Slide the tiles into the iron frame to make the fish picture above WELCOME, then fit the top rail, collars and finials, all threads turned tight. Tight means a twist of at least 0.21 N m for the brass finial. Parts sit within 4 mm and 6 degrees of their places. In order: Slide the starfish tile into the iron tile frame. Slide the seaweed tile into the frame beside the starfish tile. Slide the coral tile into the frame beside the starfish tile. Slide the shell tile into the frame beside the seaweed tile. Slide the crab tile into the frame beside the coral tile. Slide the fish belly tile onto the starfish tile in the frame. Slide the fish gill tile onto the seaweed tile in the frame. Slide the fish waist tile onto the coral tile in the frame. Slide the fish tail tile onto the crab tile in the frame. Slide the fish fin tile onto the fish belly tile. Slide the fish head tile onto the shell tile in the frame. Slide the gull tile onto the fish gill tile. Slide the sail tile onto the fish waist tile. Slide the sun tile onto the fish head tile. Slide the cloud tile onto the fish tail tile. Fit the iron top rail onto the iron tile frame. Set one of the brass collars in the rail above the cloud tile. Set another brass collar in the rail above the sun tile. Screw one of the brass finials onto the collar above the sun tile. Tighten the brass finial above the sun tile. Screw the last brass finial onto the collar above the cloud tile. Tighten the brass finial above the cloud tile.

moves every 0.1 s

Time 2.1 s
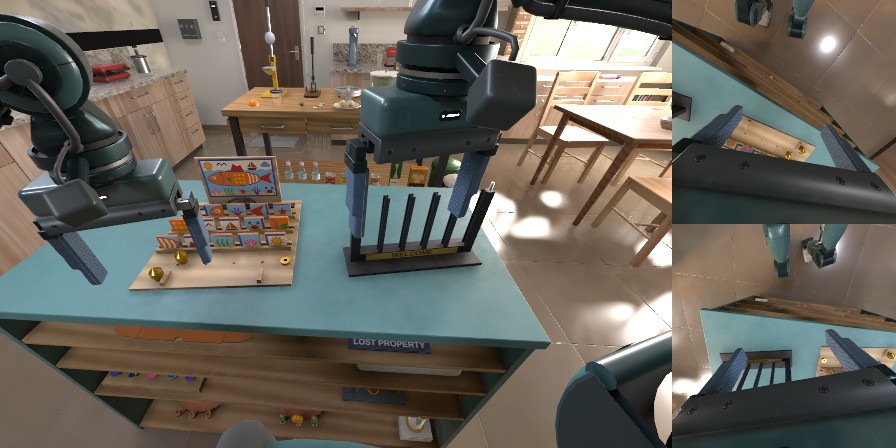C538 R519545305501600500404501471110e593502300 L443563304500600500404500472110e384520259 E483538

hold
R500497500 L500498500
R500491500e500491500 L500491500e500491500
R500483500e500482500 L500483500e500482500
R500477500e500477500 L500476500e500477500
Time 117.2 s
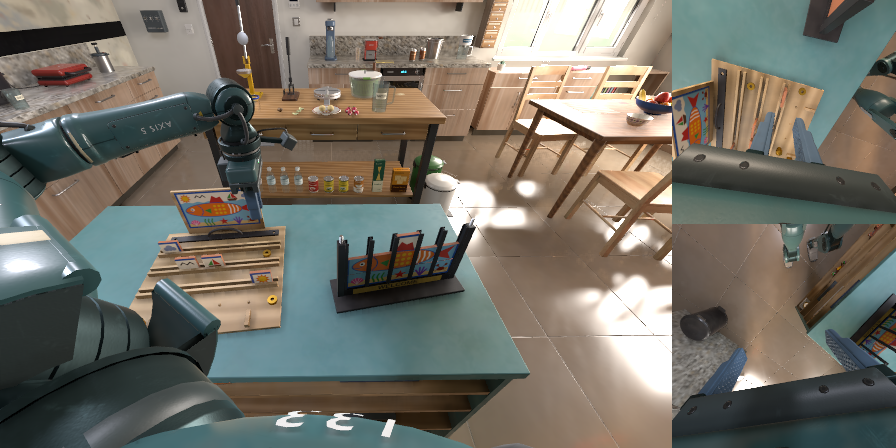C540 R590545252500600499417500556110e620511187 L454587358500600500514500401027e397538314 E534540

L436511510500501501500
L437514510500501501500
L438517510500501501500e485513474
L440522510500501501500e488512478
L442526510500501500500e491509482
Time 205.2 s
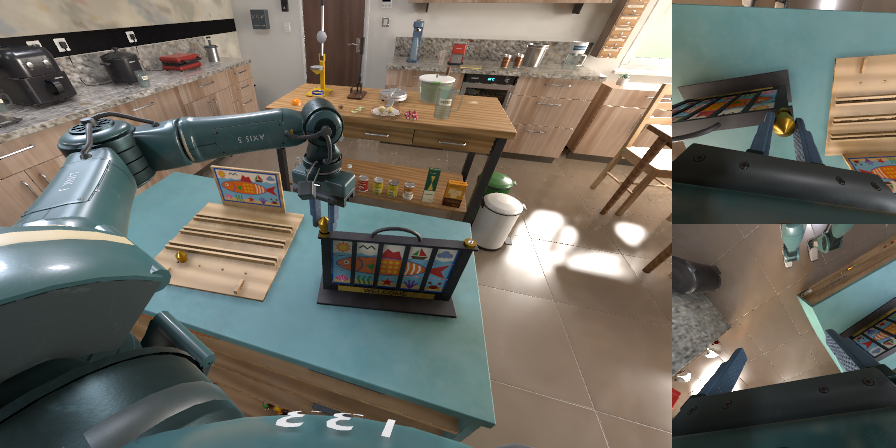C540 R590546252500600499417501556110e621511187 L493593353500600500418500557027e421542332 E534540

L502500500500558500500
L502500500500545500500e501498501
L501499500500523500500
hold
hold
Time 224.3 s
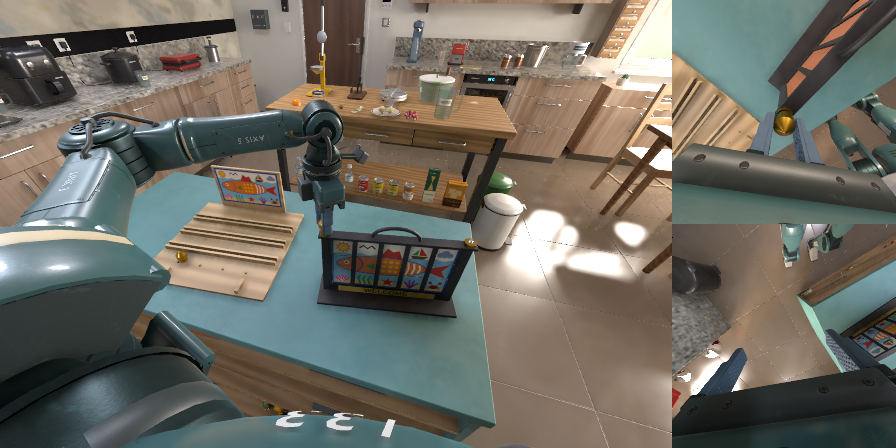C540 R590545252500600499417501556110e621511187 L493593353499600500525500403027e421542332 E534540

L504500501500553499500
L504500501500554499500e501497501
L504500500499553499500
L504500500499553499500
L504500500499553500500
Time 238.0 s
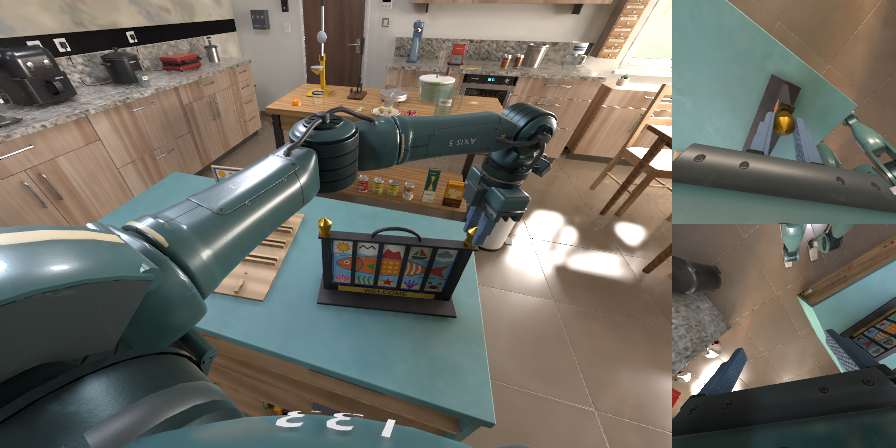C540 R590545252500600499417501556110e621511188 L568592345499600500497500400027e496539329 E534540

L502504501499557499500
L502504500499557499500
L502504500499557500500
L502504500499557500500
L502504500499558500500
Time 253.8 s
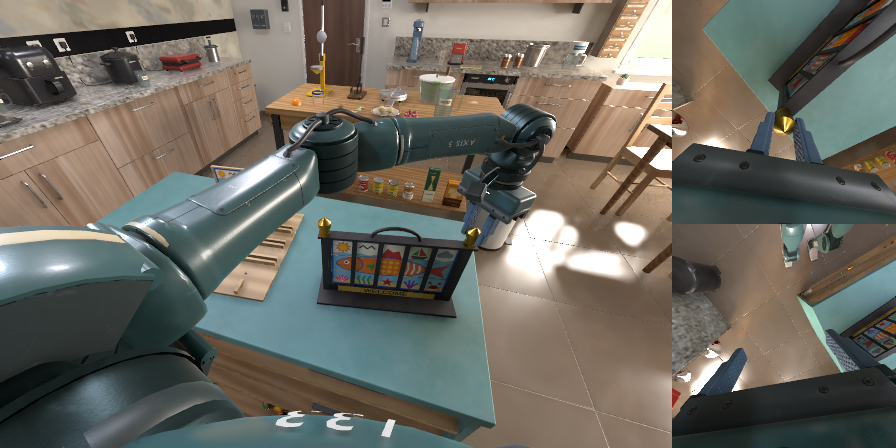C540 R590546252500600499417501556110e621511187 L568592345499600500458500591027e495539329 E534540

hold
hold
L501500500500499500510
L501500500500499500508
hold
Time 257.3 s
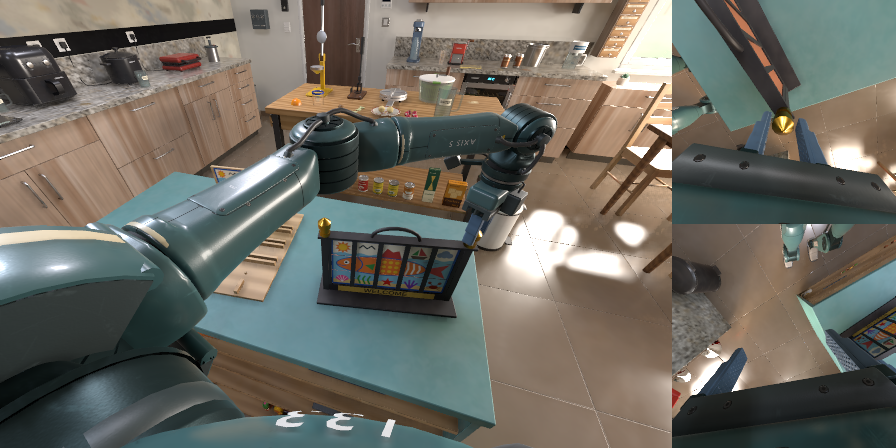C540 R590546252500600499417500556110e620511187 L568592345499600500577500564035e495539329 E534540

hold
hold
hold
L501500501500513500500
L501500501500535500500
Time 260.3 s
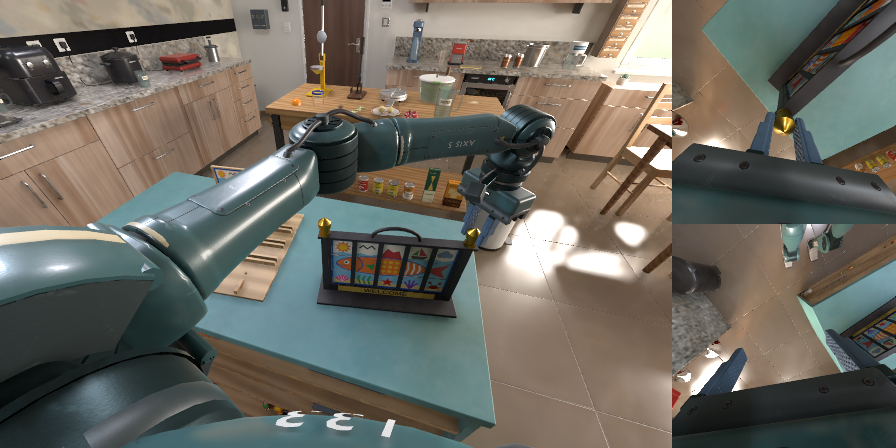C540 R590546252500600499417501556110e621511187 L568593345499600500458499591027e495539329 E534540

hold
L501500500500499500510
L501500500500499500508
hold
hold
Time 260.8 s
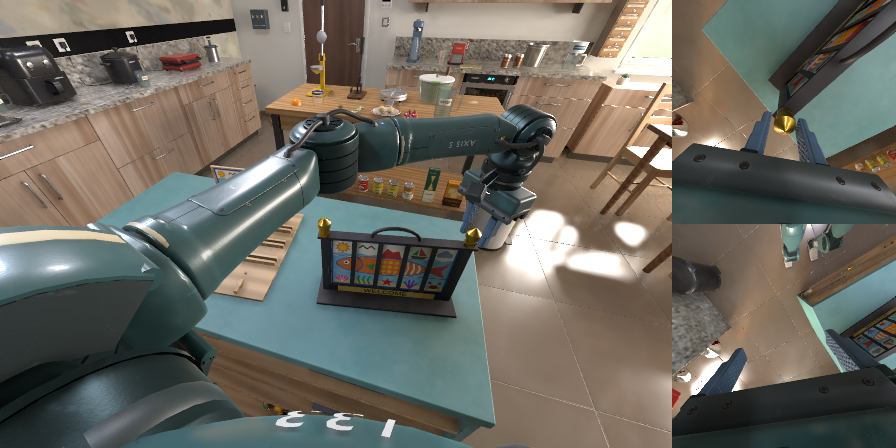C540 R590546252500600499417500556110e620511187 L568593345499600500459499591035e495539329 E534540

L500500500500496500500
L500500500500478500500
L500500500500458500500
L500500500500447500500
L500500500500445500500
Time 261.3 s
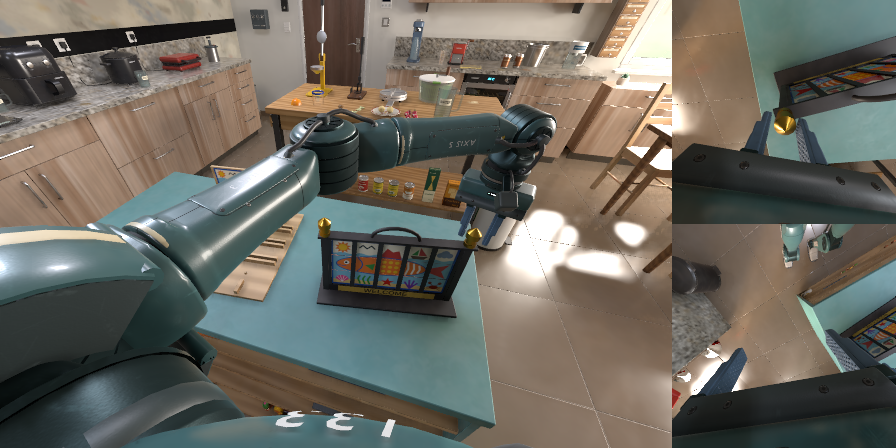C540 R590546252500600499417500556110e621511187 L568593345499600500413500550035e495539329 E534540

L500500500500446500500
L500500500500446500500
L500500500500446500500
L500500500501445500500
L499500500501445500500
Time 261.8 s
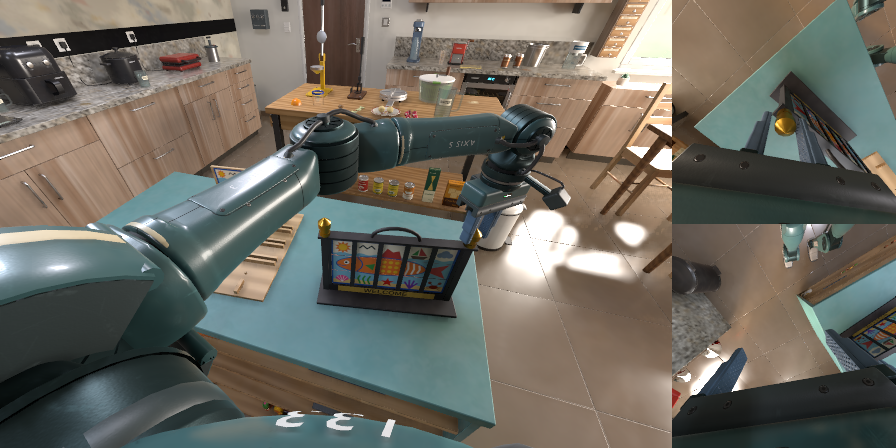C540 R590546252500600499417500556110e621511187 L568593345500600500411500454035e495539329 E534540

L499500500500445500500
L500500500500445500500
L500500500500445500500
L500500500500446500500
L500500500500446500500
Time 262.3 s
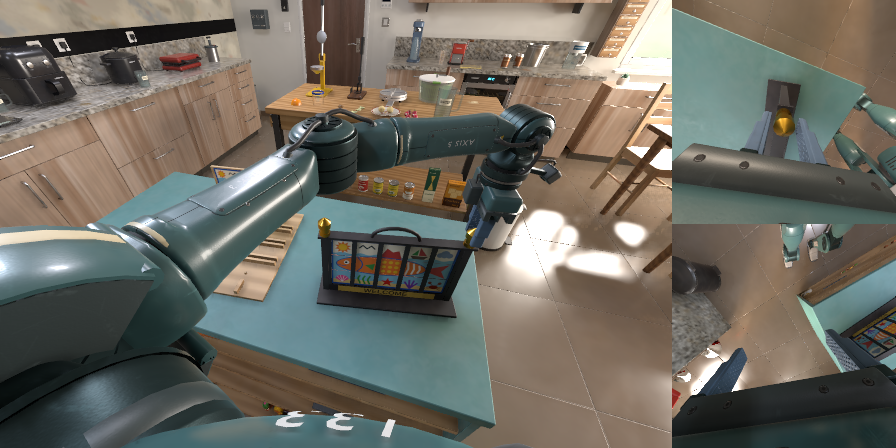C540 R590546252500600499417500556110e621511187 L568593345500600500492500400035e495539329 E534540

L500500500501446501500
L500500500501446501500
L500500500501445500500
L500500500500445500500
L500500500500445500500
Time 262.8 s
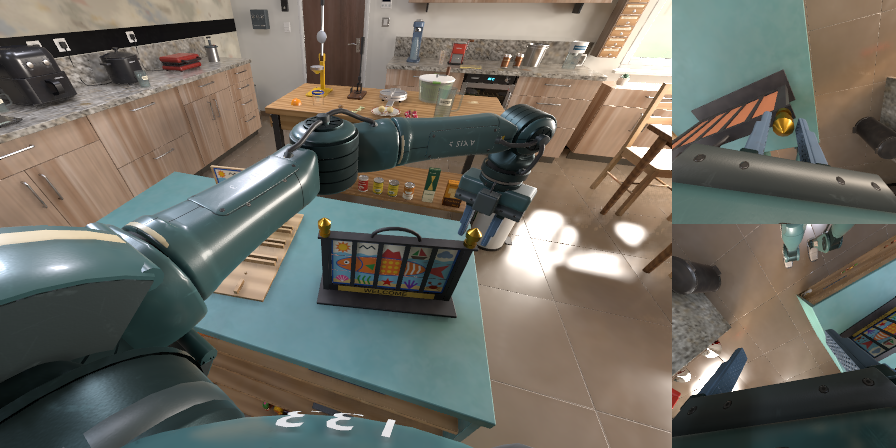C540 R590546252500600499417500556110e621511187 L568593345499600500573501432035e495539329 E534540

L500500500500445500500
L500500500501445500500
L500500500501445500500
L500500500500446500500
L500500500500445500500
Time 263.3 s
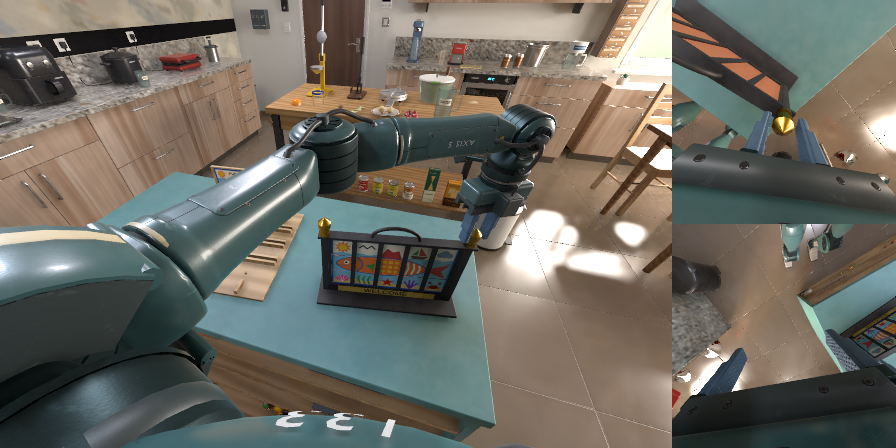C540 R590546252500600499417500556110e621511187 L568593345500600500594500535035e495539329 E534540

L500500500500445500500
L500500500500449500500
L500500500500468500500
L500500500500488500500
hold
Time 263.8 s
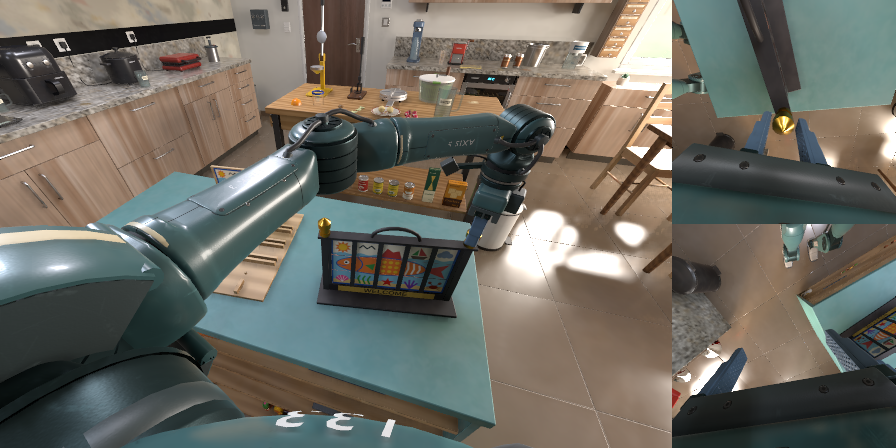C540 R590546252500600499417500556110e621511187 L568593345500600500558500582035e495539329 E534540

L500500500500500501465
hold
hold
hold
L501500501500504499500
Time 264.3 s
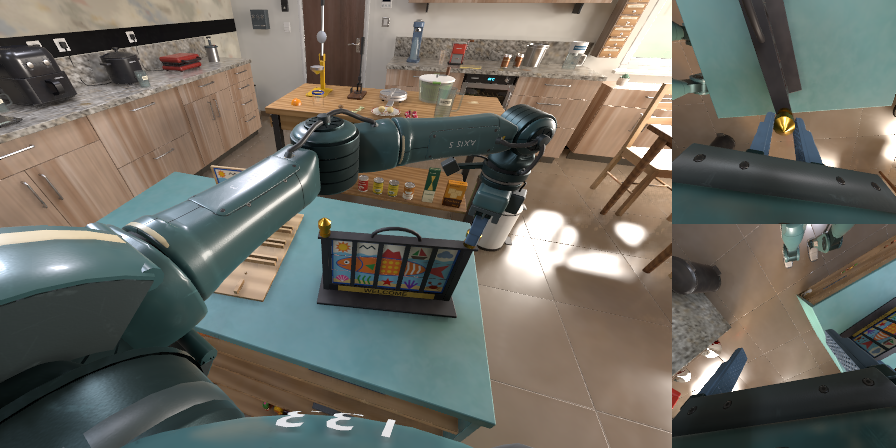C540 R590546252500600499417500556110e621511187 L568593345499600500558501581027e496539328 E534540

L501500501500522499500
L501500501500541499500
L501500501500550499500
L501500501500553499500
L501500501500553499500
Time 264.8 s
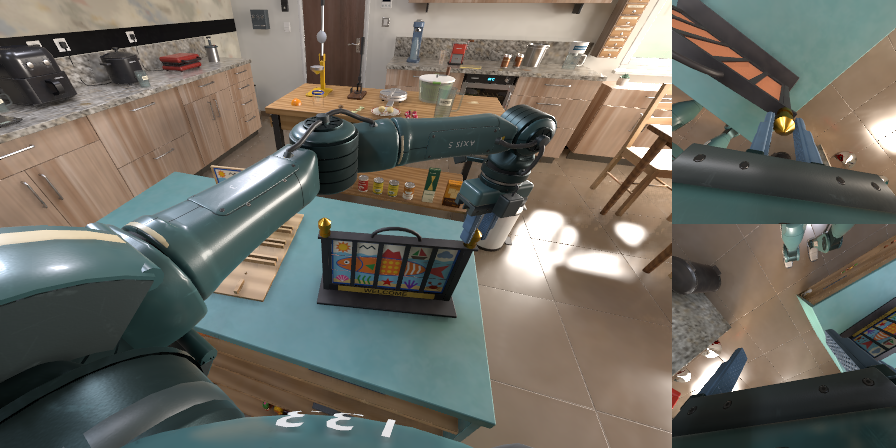C540 R590546252500600499417501556110e621511187 L568593345499600500599501517027e495539329 E534540

L501500501499552499500
L501500501499552500500
L501500501500553500500
L502500501500553499500
L502500501500553499500
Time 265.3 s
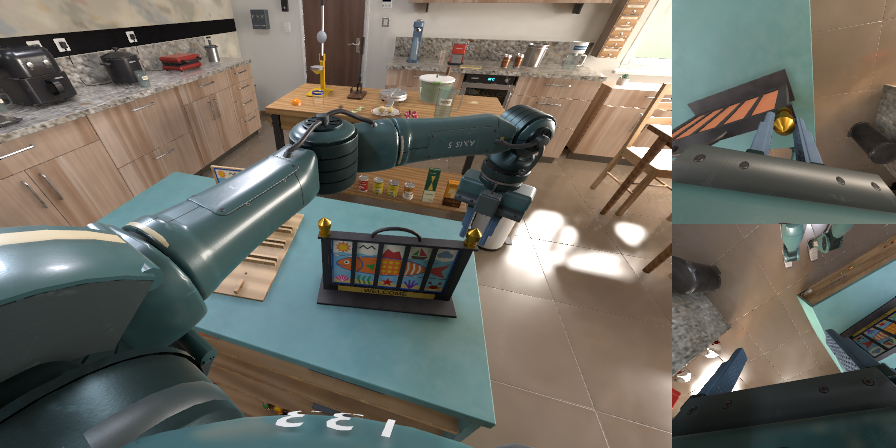C540 R590546252500600499417501556110e621511187 L568593345499600500571501430027e495539329 E534540

L502500501499553499500
L502500501499553499500
L502500501499553499500
L502500501499553499500
L502500501499553499500
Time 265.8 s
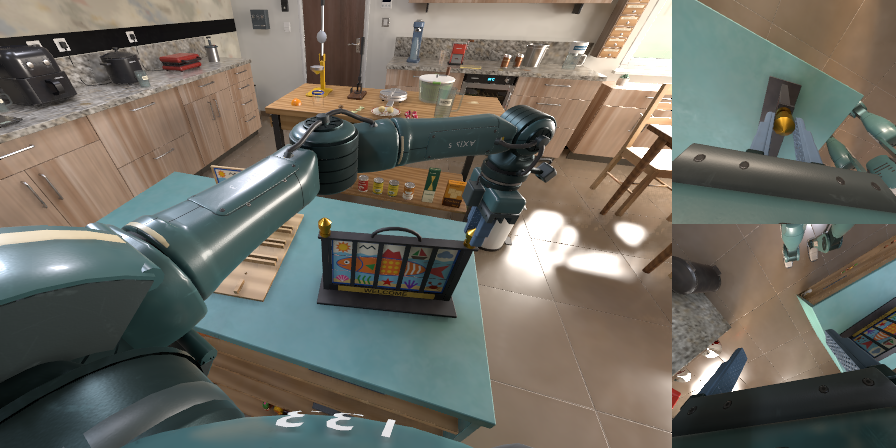C540 R590546252500600499417501556110e621511187 L568593345499600500484500401027e495539329 E534540

L502500500499553499500
L502500500499553499500
L502500500499553500500
L502500500499553500500
L502500500499552500500
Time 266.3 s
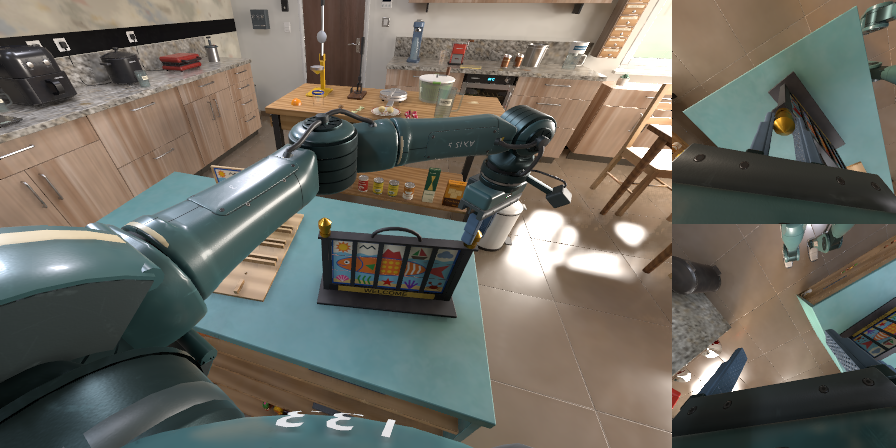C540 R590546252500600499417501556110e621511187 L568593345499600501415500448027e495539329 E534540

L502500500499544500500
L501500500499534500500
L501500500499529500500
L501500500499528500500
L501500500499528500500
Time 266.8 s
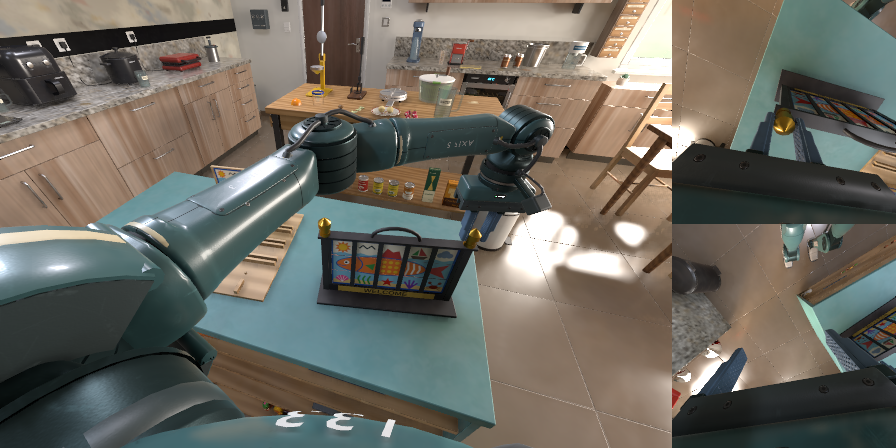C540 R590546252500600499417501556110e621511187 L568593345500600500401500513027e495540329 E534540

L501500499500527500500
L501500499500518500500
L501500500
hold
hold
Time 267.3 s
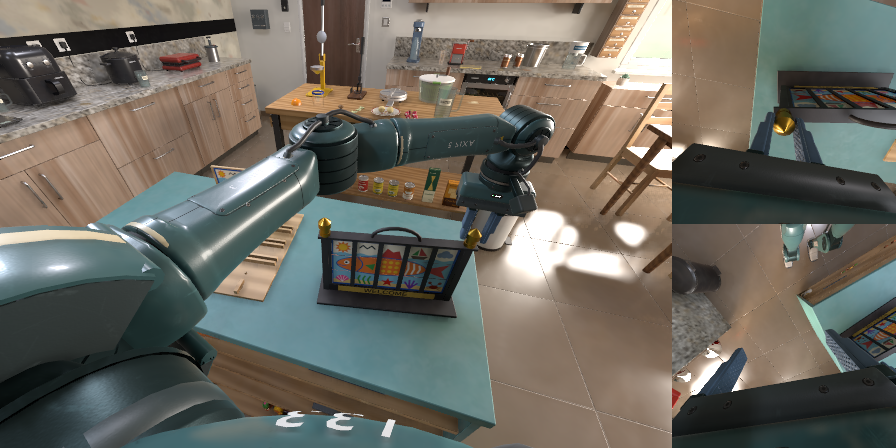C540 R590546252500600499417501556110e621511187 L568593345499600500405500533027e495540329 E534540

L501500500500510500500
L501500500500518500500
L501500500500521500500
L501500500500520500500
L501500499500513500500
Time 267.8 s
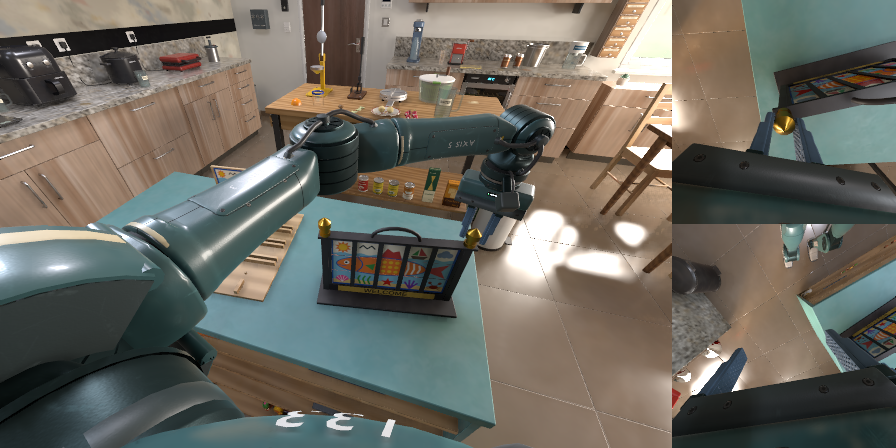C540 R590546252500600499417501556110e621511187 L568593345499600500417500556027e495540329 E534540

L501500499500506500500
hold
hold
L500500499500506500500
L500500499500511500500
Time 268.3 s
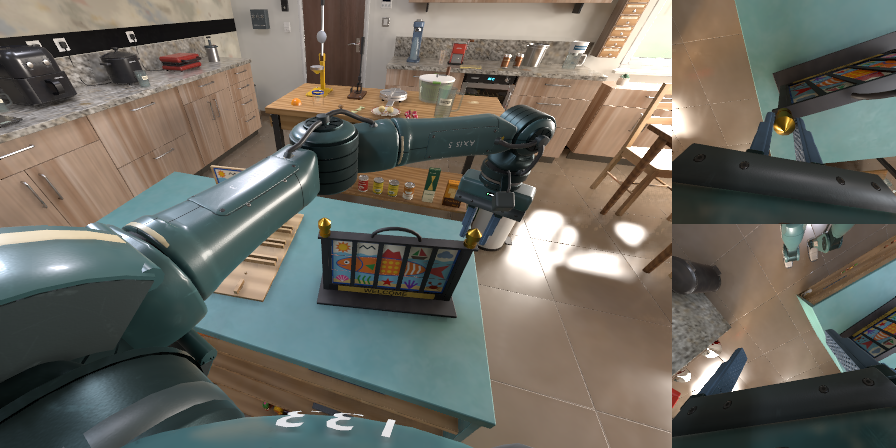C540 R590546252500600499417501556110e621511187 L568593345499600500423499563027e495540329 E534540

L501500500500516500500
L501500500500518500500
L501500500500513500500
hold
hold
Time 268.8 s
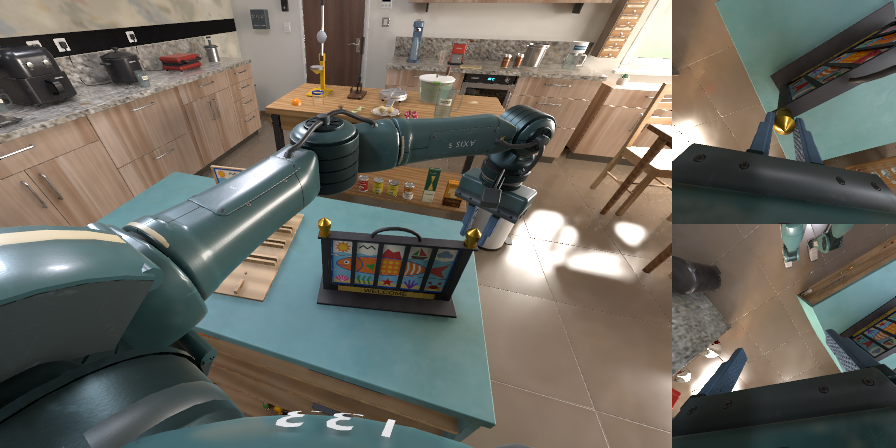C540 R590546252500600499417501556110e621511187 L568593345499600500436500576027e496540329 E534540

L500500499500501500512
hold
L500500500500501500500
hold
L500498501
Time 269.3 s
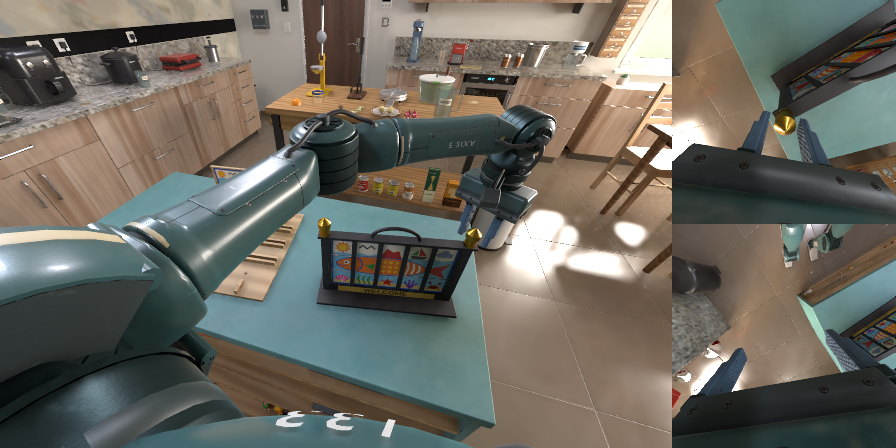C540 R590546252500600499417500556110e621511187 L568593345500600500436500577039e495539329 E534540

L500487500
L499474500500500500531
L499464499
L497458498
L493455495
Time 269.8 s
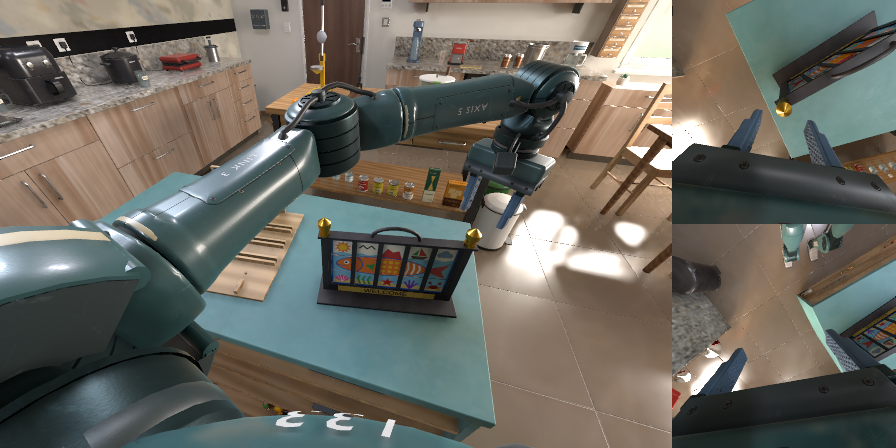C540 R590546252500600499417500556110e620511187 L568576344500600500437500577064e495532328 E534540

L487455492
L479459487
L472465483
L467475480e465481511
L464484477e462482510
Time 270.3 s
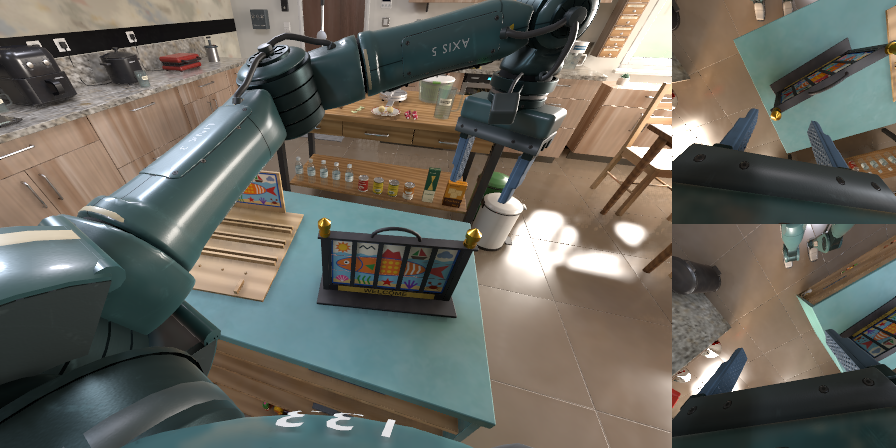C540 R590546252500600499417500556110e621511187 L554558336500600501436499577070e483522332 E534540

L468492479e467490508
L475497484e475493505
L486499491
hold
hold
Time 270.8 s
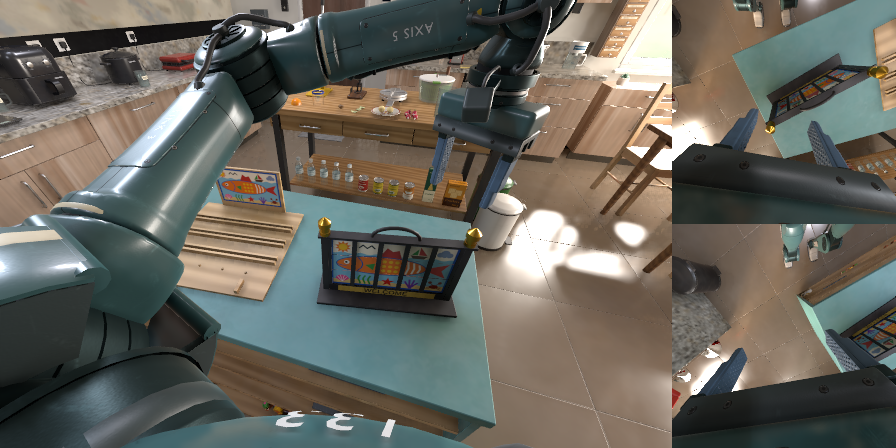C540 R590545252500600499417500556110e620511187 L545556330500600500436500577070e472518334 E534540

L501501500
hold
hold
hold
hold
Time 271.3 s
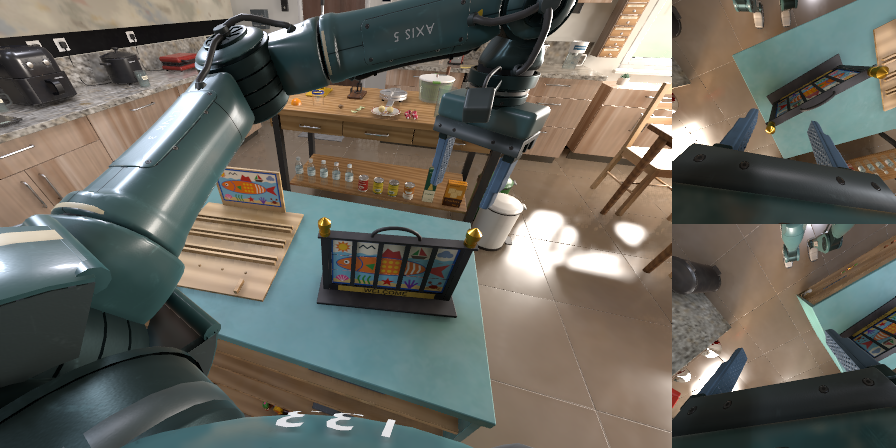C540 R590545252500600499417500556110e620511187 L545556330499600500436500577070e472518334 E534540

hold
hold
hold
hold
hold
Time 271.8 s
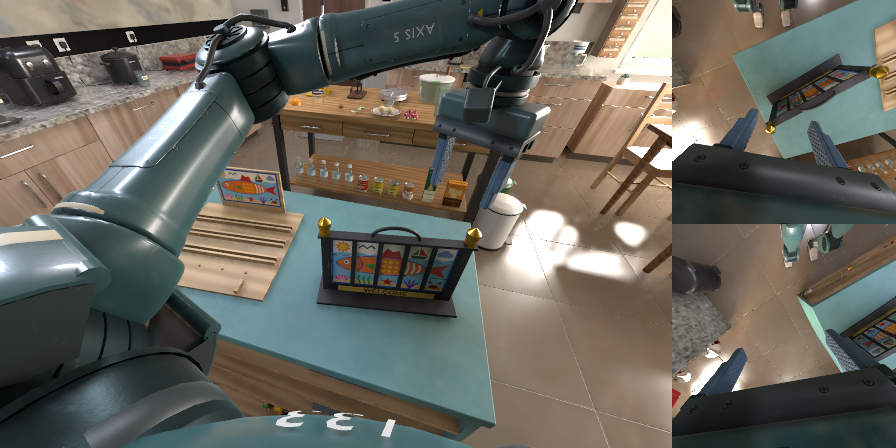C540 R590545252500600499417501556110e620511187 L545556330499600500436500577070e472518334 E534540

done
